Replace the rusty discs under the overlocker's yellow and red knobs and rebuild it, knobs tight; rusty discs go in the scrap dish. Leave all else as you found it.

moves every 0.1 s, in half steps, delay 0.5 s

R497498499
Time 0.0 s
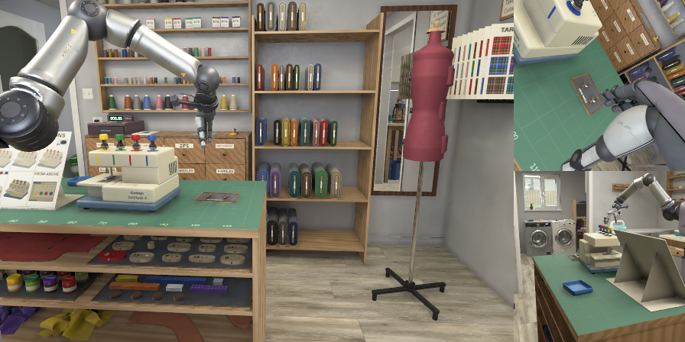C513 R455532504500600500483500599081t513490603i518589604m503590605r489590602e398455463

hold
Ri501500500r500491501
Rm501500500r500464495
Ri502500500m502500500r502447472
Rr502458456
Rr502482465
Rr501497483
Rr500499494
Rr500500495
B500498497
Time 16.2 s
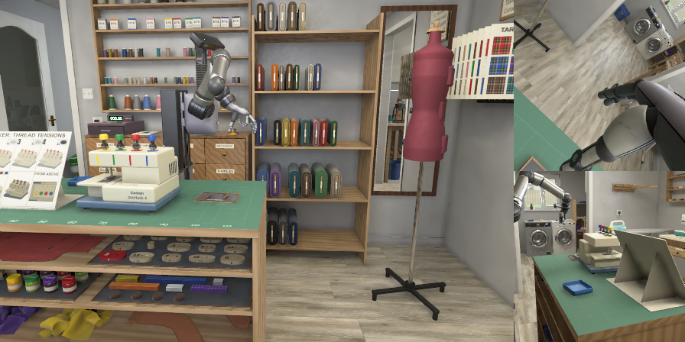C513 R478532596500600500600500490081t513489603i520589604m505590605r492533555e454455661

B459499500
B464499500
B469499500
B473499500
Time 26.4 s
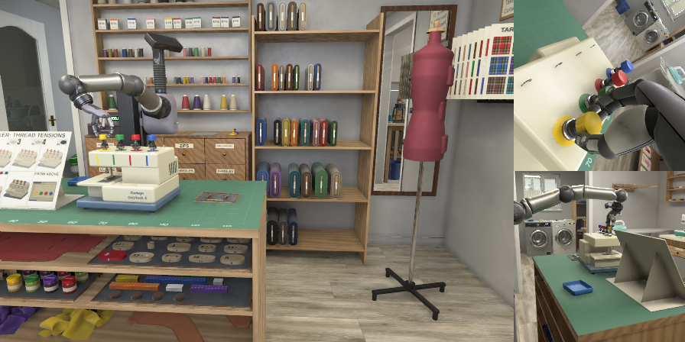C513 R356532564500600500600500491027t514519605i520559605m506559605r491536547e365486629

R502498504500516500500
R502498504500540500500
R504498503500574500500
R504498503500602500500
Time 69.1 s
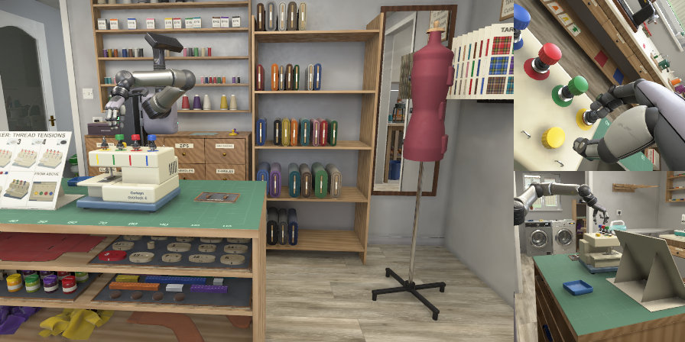C513 R365525575500600500483500402037t513514604i520564605m506564605r491534556e416479654

R499564498
R499560503
R500544504
R500530504
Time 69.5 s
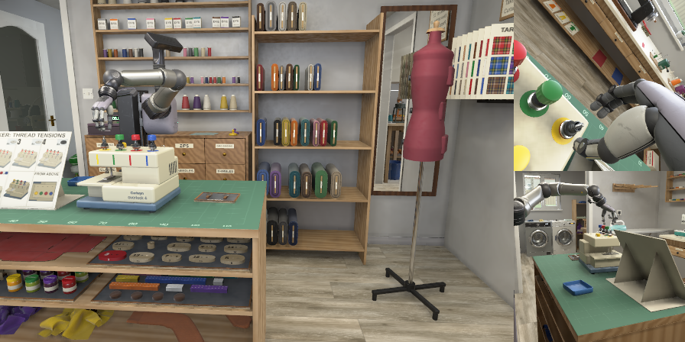C513 R357526565500600500483500402037t513514604i520564605m506564605r491534556e407480645

hold
R501506502
hold
Rt500504500i500496500m500497500
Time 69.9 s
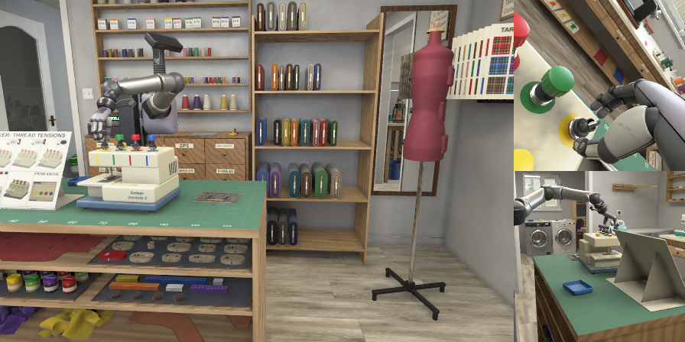C513 R357537564500600500483500401037t513514604i520564605m506564605r491534556e407483643

Rt500505500i500495500m500496500
Ri500495500m500496500
Rt500504500i500496500m500496500
Rt500503500i500497500m500496500
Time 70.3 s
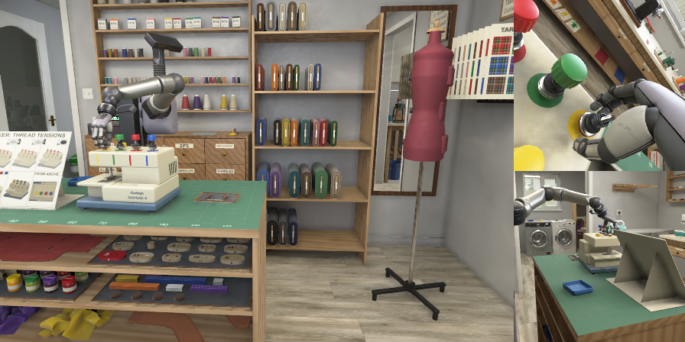C513 R357541564500600500483500402037t513514604i520564605m506564605r491534556e407483642

Rt500501500i500499500m499500500
Rt500503500i500498500m500499500r500500498
hold
Rt500504500r500500497
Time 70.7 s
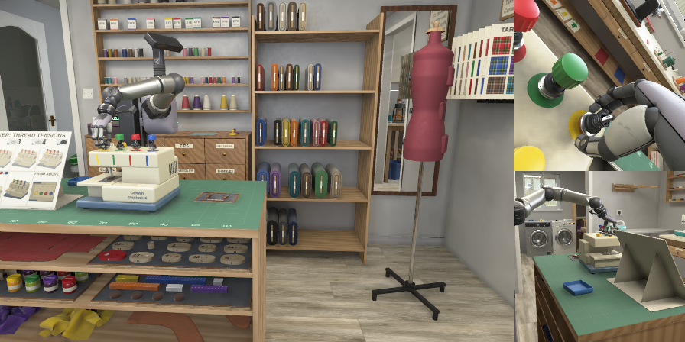C513 R357541564500600500483500402029t513518604i520560605m506560605r491534556e407483642

R501494502i499497500m500498500
R501492502t500504499i499497499r500500498
R501486502i499496499m500497500
R499482503i500497499
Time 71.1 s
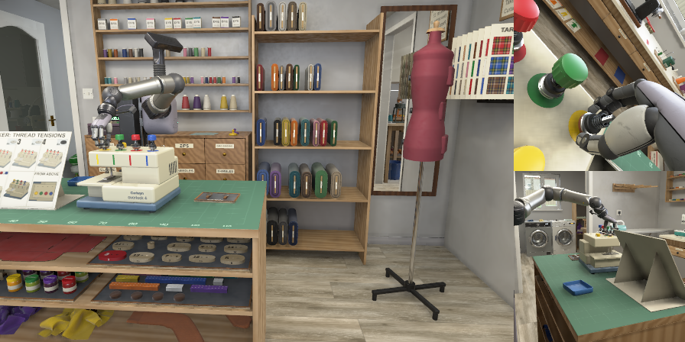C513 R357541564500600500483500402025t513520604i520557605m505558605r491534555e407483642

R499480503
R499482503
R501486502i500498500
Rt500503500m500499500
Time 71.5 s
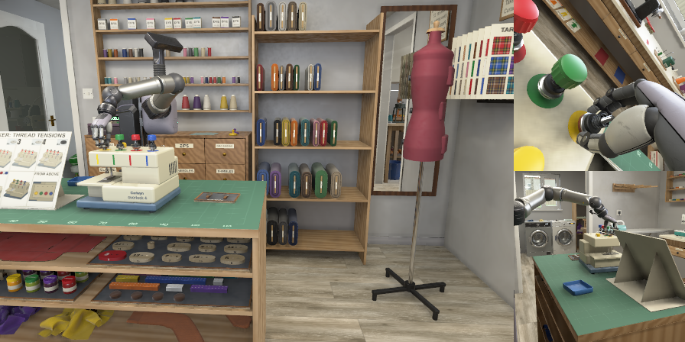C513 R357541564500600500483500402023t513521605i520556606m505557605r492534552e407483642

Rr500500501
Rt501502500
Rm500499499
Ri500499499r500500501
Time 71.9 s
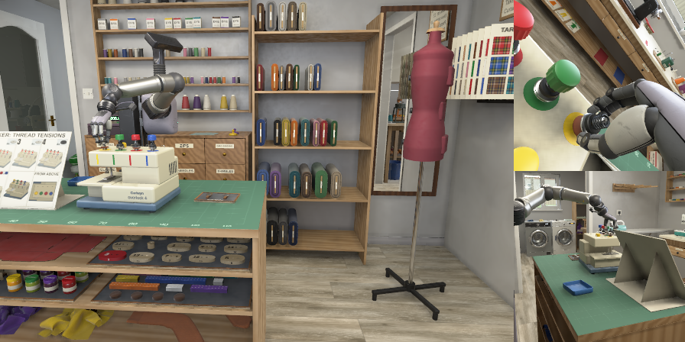C513 R357538564500600500483500402022t513521604i520556605m506556605r492534551e407483643

R499496503i500499500
R499490503r500500501
R499478503t500502499r500500501
R501466502
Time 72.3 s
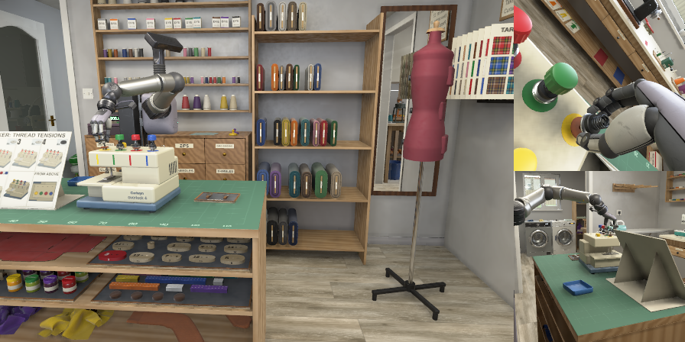C513 R357537564500600500483500401023t513521605i520556606m506557606r492534552e407482643

R502458504e501498502
R501454502
R503454505t500504500
R505456509t500505499i499497499r500500499
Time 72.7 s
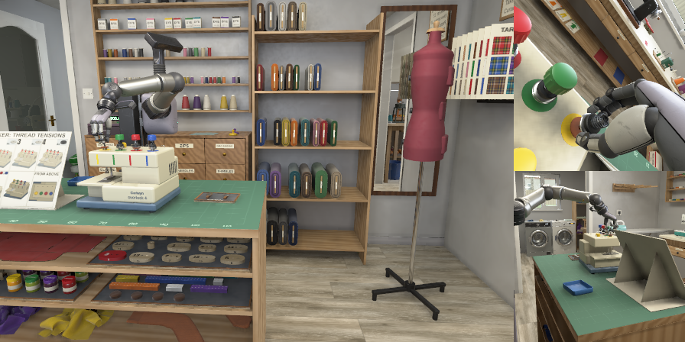C513 R356537564500600500483500402023t513521605i521556606m506557605r492534553e406482643

R514462522m500498499r500500498
R526472541t500504499
R537484558t500503500i500498500m500498500
R546494566t500505500e553496554
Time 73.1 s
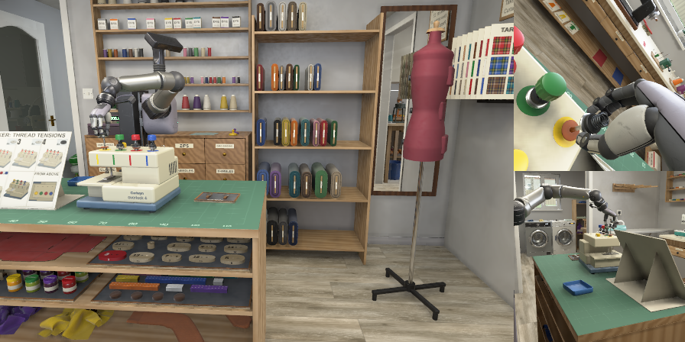C513 R357531564500600500483500402023t513521604i521556606m506557605r492534554e407481644

R545504565t501505499e549504551
R537518553t501504499
R523532535t501503499
R510544520
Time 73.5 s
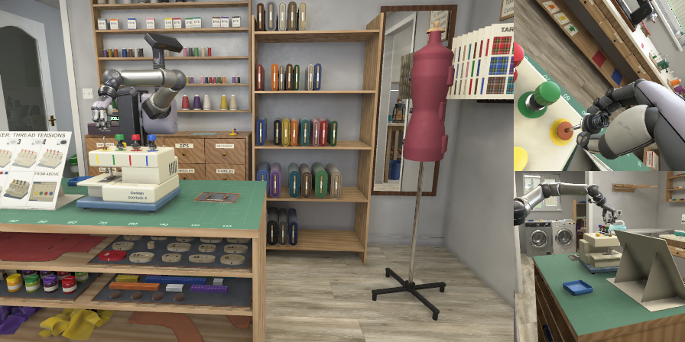C513 R358525567500600500483500402022t513521604i520555605m506556605r492534552e409479647

R503546510t500502499m500499499r500500501
R500538504t500502500
R499524503i499499499
Rt500502500r500500501
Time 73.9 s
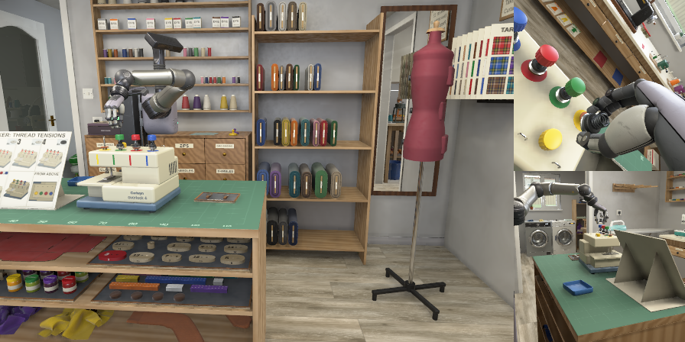C513 R366525577500600499483499402022t513521605i520556606m506557606r492534552e417479655

hold
Ri500499500r500500501
Rt500504499i500498500
R501498502
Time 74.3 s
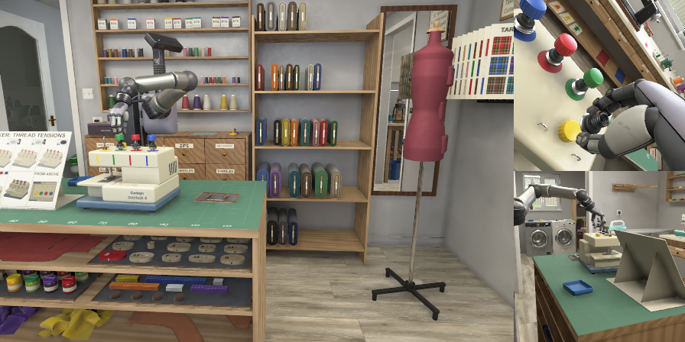C513 R367532579500600500483500401023t513521604i520556606m506556605r492534553e419480657

R501500502r500500499
R501506502t500502500
R502514504
R502522504e503512494
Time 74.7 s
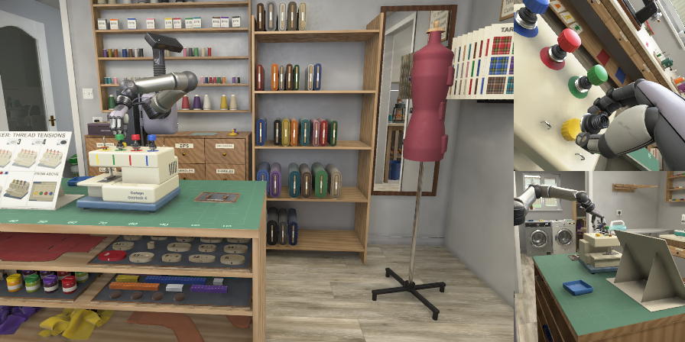C513 R367534579500600500483500401023t513520605i520556605m506556605r492534554e419480656

R502524504
R501520502r500500501
R501514502t500502500i500499500
R501508502t500501500m500499500r500500501
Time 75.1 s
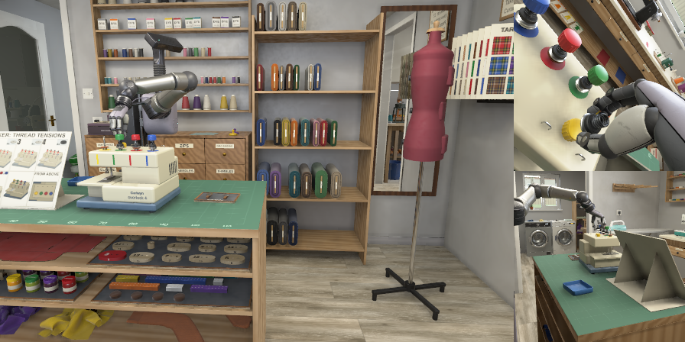C513 R367534579500600500483500401023t513521604i520556606m506557605r492534553e419480656

Rt500499500i500501500m500501500r500500499
R499500503t500498500i500502500m500503500r500500499
Rt500496500i500504500m500504500
Rt500495500i500506500m500505500
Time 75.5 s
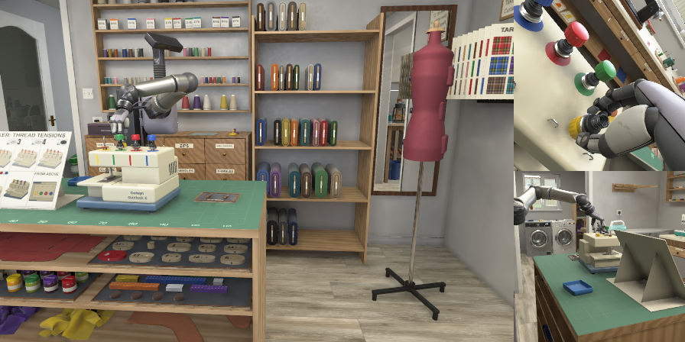C513 R367538579500600500483500401023t513520605i520556606m506557605r492534553e419482656

Rt500495499i500507499m500505500r500500501
Rr500500502
Rt500499500i500503500
hold
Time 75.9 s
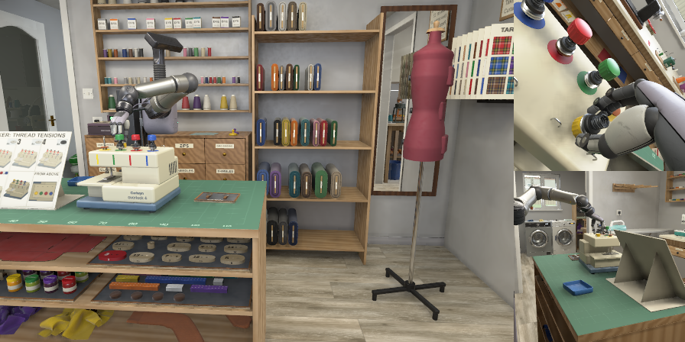C513 R367539579500600500483500402025t513519605i520557606m506558605r492534553e419482656

Rr500500501
hold
Ri500499500
hold
